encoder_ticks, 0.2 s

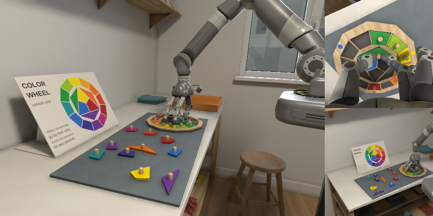R joints 13 38 14 104 -21 51 -89, 581 1 62, -8 6 -100, 17 98 4, 9, tips 0 -17 176, 30 105 171, 0 15 178, -30 106 171. Torso joints 711. Camera 121 934 341, 52 -82 -23, -84 -54 4
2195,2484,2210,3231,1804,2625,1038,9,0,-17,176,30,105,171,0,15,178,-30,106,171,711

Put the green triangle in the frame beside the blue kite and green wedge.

2195,2486,2211,3230,1803,2623,1036,0,0,-13,175,30,105,171,0,8,176,-30,106,170,711
